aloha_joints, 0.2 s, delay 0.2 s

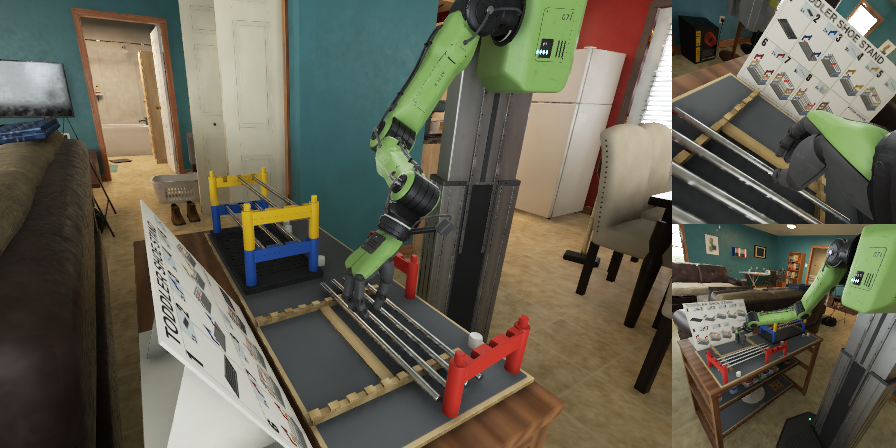R joints -2 32 83 -70 72, 412 -468 78, -3 5 -100, 37 -93 -5, 17, tips 15 31 124, 24 63 126, 6 63 125, -10 40 66. Torso joints 846. Base. Camera 957 -615 441, -93 14 -34, 14 99 3
[-0.035, 0.565, 1.453, -1.226, 1.264, 0.18, 0.015, 0.031, 0.124, 0.024, 0.063, 0.126, 0.006, 0.063, 0.125, -0.010, 0.040, 0.066, 0.846, 0.000, 0.000, 0.000]

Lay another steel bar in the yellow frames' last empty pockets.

[-0.015, 0.545, 1.368, -1.161, 1.251, 0.18, 0.015, 0.031, 0.125, 0.024, 0.063, 0.126, 0.006, 0.063, 0.125, -0.010, 0.040, 0.065, 0.846, 0.000, 0.000, 0.000]
